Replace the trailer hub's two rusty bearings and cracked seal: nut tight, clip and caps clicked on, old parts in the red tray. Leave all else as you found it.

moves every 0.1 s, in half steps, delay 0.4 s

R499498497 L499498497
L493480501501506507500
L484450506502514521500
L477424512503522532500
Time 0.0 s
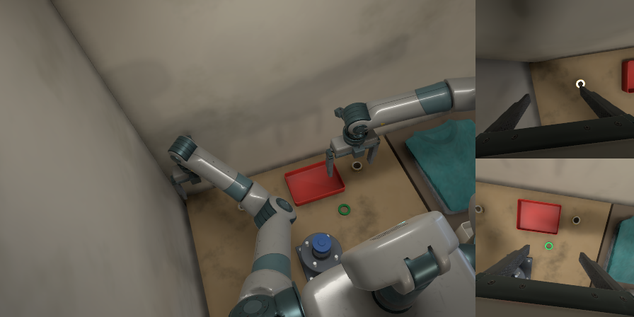C558 R547792413500600500596500526128e630706408 L421804407500600500596500526128e485767361

L476410513503526537500
L481406513501526536500
L483404512501526536500
L488402512500524538500
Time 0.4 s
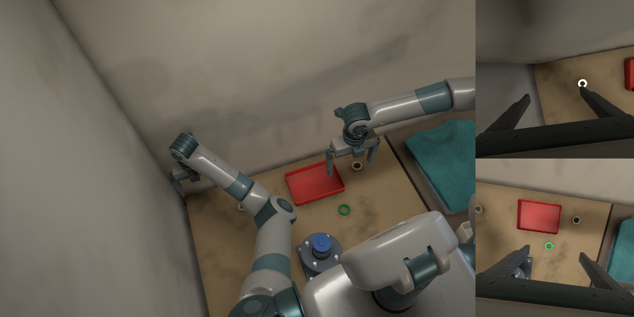C558 R547792413500600500596500526128e630706408 L419798409491600501598509520128e486767361

L491398511500524538500
L496394509500524538500
L501394507500524538500
L505392504500524538500
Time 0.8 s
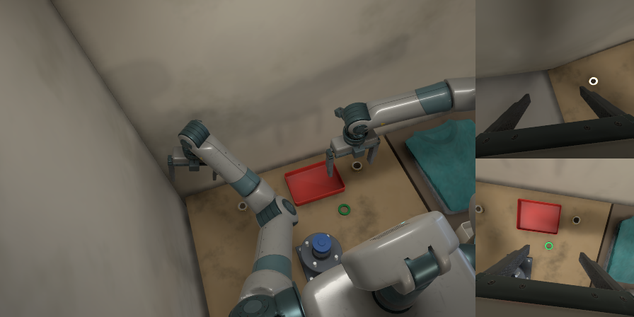C558 R547792413500600500596500526128e630706408 L416781411469595505595531505128e487767361

L509388504498522539500
L513384501498522539500
L518380499499522541500
L522380495499522541500
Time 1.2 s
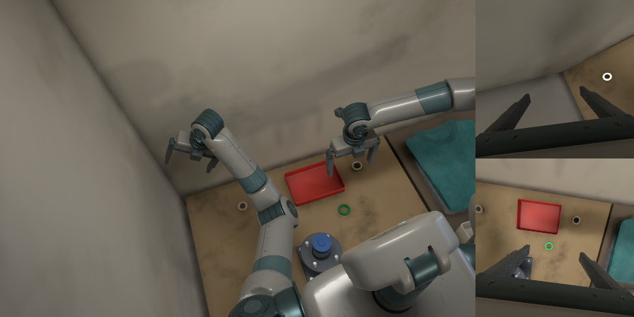C558 R547792413500600500596500526128e630706408 L416763413449586511585552491128e488767362

L527380490499520541500
L530382487497518540500
L532382484497516540500
L537380477497516540500
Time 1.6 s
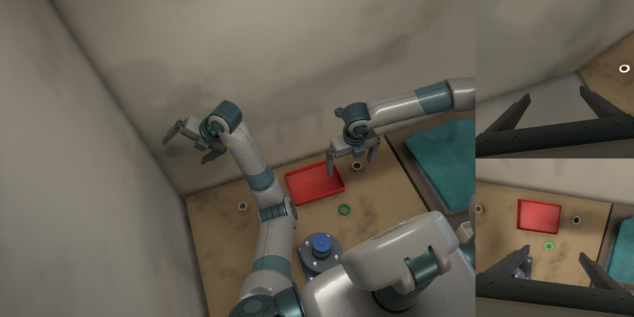C558 R547792413500600500596500526128e630706408 L419743414432571519568570480128e488766362

L541378473496514542500
L544378465498512543500
L546380462498510543500e484486510
L547382455496510542500
